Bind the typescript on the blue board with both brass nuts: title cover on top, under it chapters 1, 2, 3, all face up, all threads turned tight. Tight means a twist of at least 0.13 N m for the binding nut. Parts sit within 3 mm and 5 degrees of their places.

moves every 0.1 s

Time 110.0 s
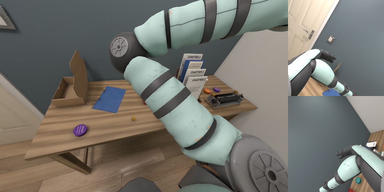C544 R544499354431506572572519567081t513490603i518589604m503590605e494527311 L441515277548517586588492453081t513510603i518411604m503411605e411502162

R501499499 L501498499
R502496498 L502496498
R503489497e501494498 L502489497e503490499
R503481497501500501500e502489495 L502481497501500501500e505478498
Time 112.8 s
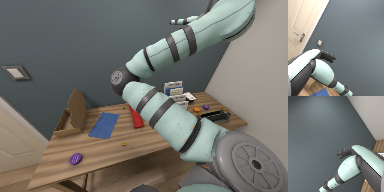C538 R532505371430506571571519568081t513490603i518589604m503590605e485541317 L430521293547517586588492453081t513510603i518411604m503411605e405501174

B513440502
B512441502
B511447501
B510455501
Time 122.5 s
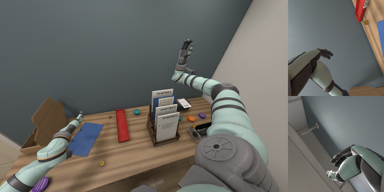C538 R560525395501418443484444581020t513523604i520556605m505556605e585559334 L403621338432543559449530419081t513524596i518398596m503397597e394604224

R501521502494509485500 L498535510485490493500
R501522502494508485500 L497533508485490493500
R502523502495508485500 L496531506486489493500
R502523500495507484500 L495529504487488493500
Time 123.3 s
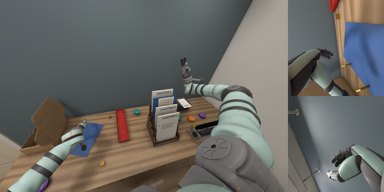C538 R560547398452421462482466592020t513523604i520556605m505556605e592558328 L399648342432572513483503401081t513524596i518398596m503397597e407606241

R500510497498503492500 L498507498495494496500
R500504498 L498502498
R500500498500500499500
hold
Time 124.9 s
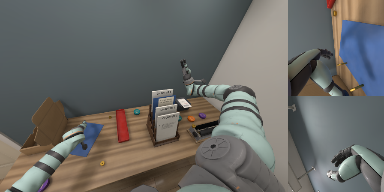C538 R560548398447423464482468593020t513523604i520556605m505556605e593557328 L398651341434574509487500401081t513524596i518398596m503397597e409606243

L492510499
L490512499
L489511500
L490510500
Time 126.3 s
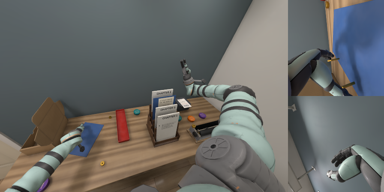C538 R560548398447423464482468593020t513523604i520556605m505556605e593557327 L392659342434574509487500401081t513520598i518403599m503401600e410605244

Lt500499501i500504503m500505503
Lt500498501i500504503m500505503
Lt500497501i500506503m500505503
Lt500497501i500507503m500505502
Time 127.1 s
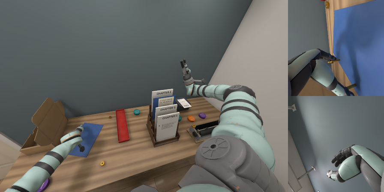C538 R560548398447423464482468593020t513523604i520556605m505556605e593557327 L392658342434574509487500401081t513514602i518413605m503413605e410605244

Lt500495502m500505500
Lt500495502m500505500
Lt501500500m500505500
Lt500501500m500505500
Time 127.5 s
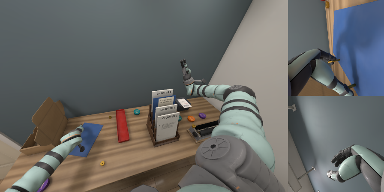C538 R560548398447423464482468593020t513523604i520556605m505556605e593557328 L392658342434574509487500401081t513511603i518413605m503419605e410605244

Lm500505500
Lt500499500i500499500m499500500
Lt500493502i500502501m500499500
Lt500489503i500505501m500501500
Lt500488503i500507502m501504500
hold
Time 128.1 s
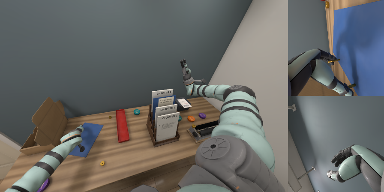C538 R560548398447423464482468593020t513523604i520556605m505556605e593557328 L392658342434574509487500401078t513508604i518414605m503421605e410605244

L502498498500501500500t500488503i500511502m500507500
L506498496500503500500i499511502
L511499494500505500500
L517499491500508500500t500487503i499508501m501504500
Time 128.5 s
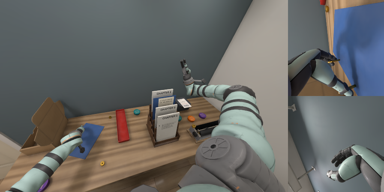C538 R560549397447423464482468593020t513523604i520556605m505556605e593557327 L395658341434574511483500401077t513509604i518416606m503423605e409606242

L520499489500510500500
L522498489500511500500
L522499489500511500500
L523499490500511500500
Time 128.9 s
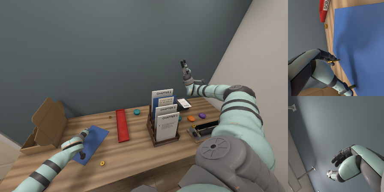C538 R560548398447423464482468593020t513523604i520556605m505556605e593557328 L404658337436574522468500405077t513509604i518415605m503423605e406608237

L522499490500510500500
L521499490500510500500e493499494
L516498492500508499500e494497496
L511499494500505499500e497499498
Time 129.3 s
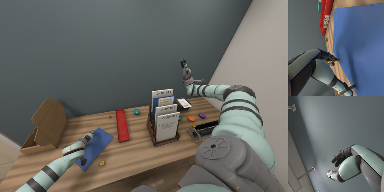C538 R560548398447423464482468593020t513523604i520556605m505556605e593557328 L413658334440574530454500411076t512509604i518416605m503423605e403608233

L506499496500503500500
hold
Lt502488503i499509502m500503500
hold
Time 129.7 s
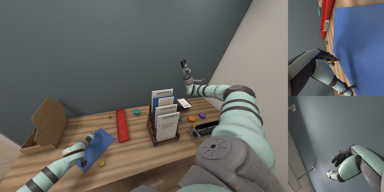C538 R560548398447423464482468593020t513523604i520556605m505556605e593557328 L415658333441574532452500412076t512509604i518415605m503423605e402608233

hold
hold
hold
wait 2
R502506496500500497500 Lt501492502i499506501m500502500
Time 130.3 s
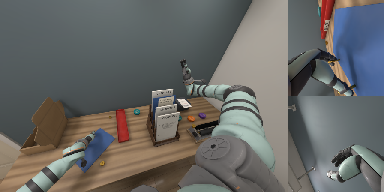C538 R560549397447423464482468593020t513523604i520556605m505556605e593557328 L415658333441574532452500412077t513509604i518415605m503423605e402608233

R505515493500500493500 Lt500498501i500502501m500501500
R509527489499500489500 Lt500501500i500499500m500499500
R513538487498499485500 Lt500501500i500499500m500498500
R513544488498499483500 L500498499t500501499i500498499m500498500
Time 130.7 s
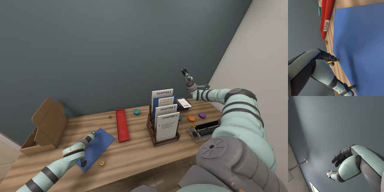C538 R565563394434434465476474594020t513523604i520556605m505556605e595559326 L415658333441574532452500412080t513511603i518414605m503422605e402608233

R512546490498499482500 L501498499t500502499m500497500
R511546490497498481500e496519502 L501497499t500507496i500494497m500491500
R510545490497498481500 L502496498t500511494i500485492m501480495
R508542489497499482500 L505492496t499514492i500482490m501478492
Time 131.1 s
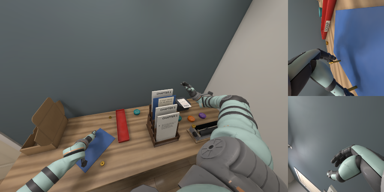C538 R569585390418453466469486594020t513523604i520556605m505556605e594567326 L416658333441574532452500412081t513518599i518408603m503409604e402608233

R508541488497499482500 L508488493t499511493i500486491m501484492
R507539485497499481500 L511483491501500500500t499505496i500491493m500491494
R506537482496499481500 L512481490501499499500t501501499
R505532479496500482500 L507482488503497497500
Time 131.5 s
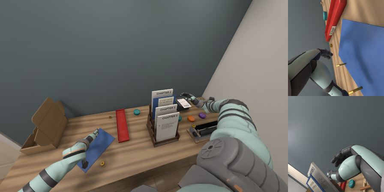C538 R572604384409476467466501594020t513523604i520556605m505556605e595571325 L420651330442575532453502412081t512526594i518397595m503396596e402609230

R504529475496500482500 L500484485505495495500
R503525470496500481500 L492488483508492492500
R502521466497501481500 L487490482510490490500
R498516465497501484500 L485491481510490490500
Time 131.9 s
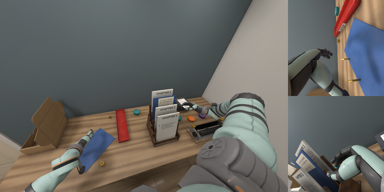C538 R573616371405499469470515594020t513523604i520556605m505556605e599561322 L417646323447578535466518408081t513525595i518396595m503396596e401613221

R493511468497501487500 L485492481510490490500
R485506476499500492500 L484494481510489490500
R480501485500499496500 L484495481510489490500e504510473
R482499492 L484495482511490490500
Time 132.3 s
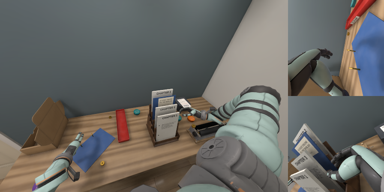C538 R566619362405508470472520594020t513523604i520556605m505556605e601551320 L410644315454580539485536408081t513525595i518396595m503396596e402617208

R487498495 L484495482511490490500
R493497497500500500500 L483495482510489490500
R498497499 L484495483510489490500
L484496483510489490500
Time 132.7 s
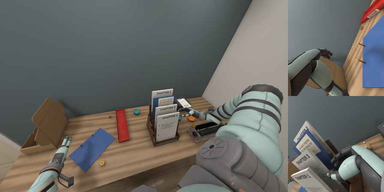C538 R564619362405509470472520594020t513523604i520556605m505556605e601550319 L403642308460580544506551414081t513525595i518396595m503396596e406621197

L483496483510489491500
L483496484511490491500
L484496485511490490500
L485496485510490490500e517507487
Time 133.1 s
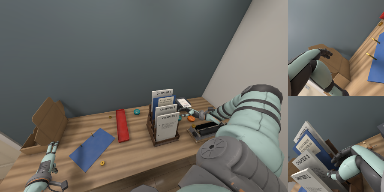C538 R564619362405508470472520594020t513523604i520556605m505556605e601550319 L396641302465579551527561425081t513525595i518396595m503396596e414625189

L486495486509490491500e516506489
L489496490507492494500
L493497493505495496500
L496498496
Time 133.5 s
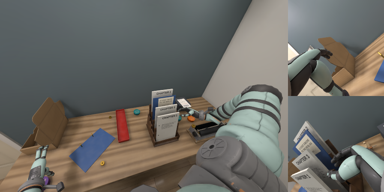C538 R564619362405508470472520594020t513523604i520556605m505556605e601550320 L392640298467577555540564434081t513526595i518396595m503396596e419628185

hold
hold
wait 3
L501499499
hold
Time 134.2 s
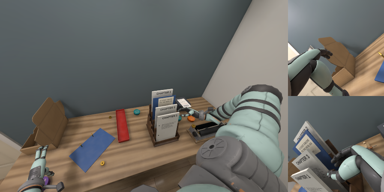C538 R564619362405508470472520594020t513523604i520556605m505556605e601550320 L392640298467577555540564434081t513526595i518396595m503396596e419628185

hold
hold
R496498498
R493498497
R489498496
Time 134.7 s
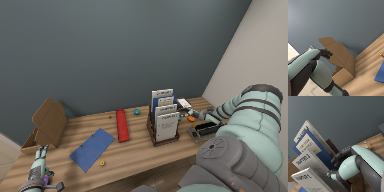C538 R562619362405508470472520594020t513523604i520556605m505556605e601550319 L392640298467577555540564434081t513526595i518396595m503396596e419628185

R486498495
R487499495
R489499495
R491498494
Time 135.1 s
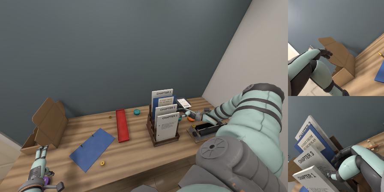C538 R557619360405508470472520594020t513523604i520556605m505556605e601548319 L392640298467577555540564434081t513525595i518396595m503396596e420628185

R493497493
R494497492
R494497492
R495497493
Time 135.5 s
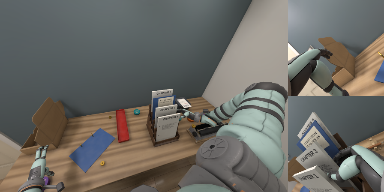C538 R554619357405509470472520594020t513523604i520556605m505556605e602547319 L392640298467577555540564434081t513525595i518396595m503396596e419628185

R496498495
R498498496
hold
hold
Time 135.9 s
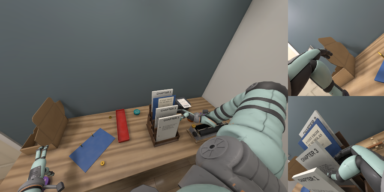C538 R553619356405508470472520594020t513523604i520556605m505556605e602546318 L392640298467577555540564434081t513525595i518396595m503396596e420628185

hold
Rt500504500i500495500m500495500
hold
Ri500494500m500499500
Rt500503501i500494500m500502500
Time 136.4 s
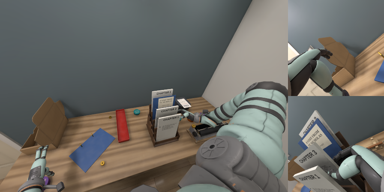C538 R553619356405508470472520594012t513527604i520551606m505553605e602546318 L392640298467577555540564434081t513526595i518396595m503396596e420628185

Rt500503501i500494500
Rt500504500i500494500
Rt500506500i500493500
Rt500503499i500498499m500499499
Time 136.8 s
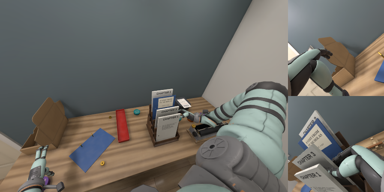C538 R553619356405508470472520594008t513529605i521546607m505555606e602546318 L392640298467577555540564434081t513525595i518396595m503396596e420628185

Rt501516494i498491496m500492497
Rt504530485i496485492m499485494
Rt506538476i495481489m499483491
Rt506536477i496480488m499488493
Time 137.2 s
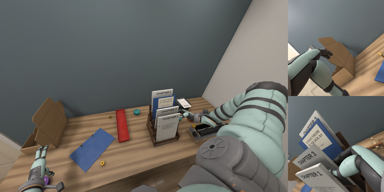C538 R553619356405508470472520594002t512533604i518546606m506548603e602546318 L392640298467577555540564434081t513525595i518396595m503396596e420628185

R499498499500500499500t506536478i496477487m499487493
R498495499501500498500m499486493
R495489499502499496500i494477488
R491483499502498494500
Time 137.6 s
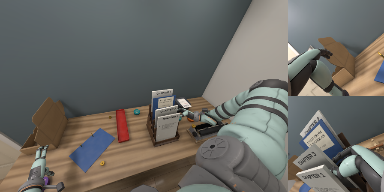C538 R551616356406513469472520594002t512532604i521545606m500548603e602544317 L392640298467577555540564434081t513526595i518396595m503396596e419628185

R489476499502498493500
R488470501502498493500
R488464502502498493500
R489460504502499494500e504476477
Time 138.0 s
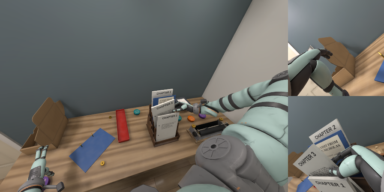C538 R546604357409525467472521594002t512532604i521545606m500548603e603533310 L392640298467577555540564434081t513526595i518396595m503396596e420628185

R491457505501499496500
R493455506501499497500
R494454507
R495453507i493477488m504485492
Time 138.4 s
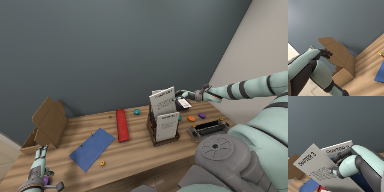C538 R544585361410529467472521594002t512532604i521545606m501548603e604523300 L393639298467577555540564434081t513525595i518396595m503396596e420628185

R496452507500500500500
R496452507
R496453507e498489488
R497454507e499491490
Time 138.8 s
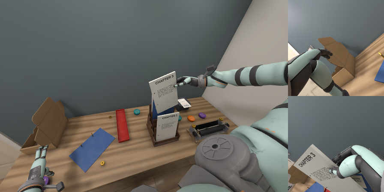C538 R542565365411530467472521594002t512532604i520545606m502548603e603516294 L393640298467577555540564434081t513526595i518396595m503396596e420628185

R497461506501500500500i494476487e498493493
R498473503
R499483501
hold
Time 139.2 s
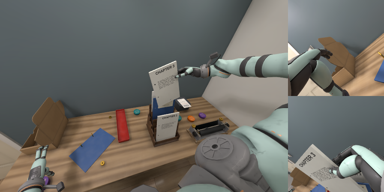C538 R541555367411531467472520594002t512532604i520546606m502547603e602514292 L393640298467577555540564434081t513526595i518396595m503396596e420628185

hold
hold
hold
R496499496497500502500
